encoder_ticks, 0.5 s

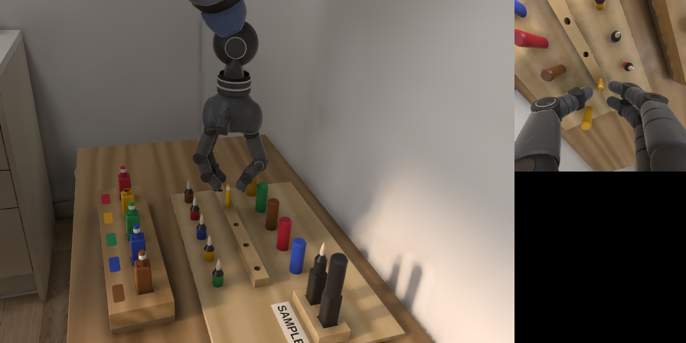R joints 114 6 -120 93 -62 22 16, 763 110 85, 0 0 -100, -95 32 0, 24, tips 0 -24 177, 15 23 178, -15 23 178. Torso joints 591. Camera 718 -651 517, 11 87 -47, 99 -9 6
3349,2111,688,3109,1347,2303,2231,24,0,-24,177,15,23,178,-15,23,178,591

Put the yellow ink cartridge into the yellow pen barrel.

3344,2111,687,3110,1349,2296,2231,11,0,-13,177,15,16,179,-15,23,178,591
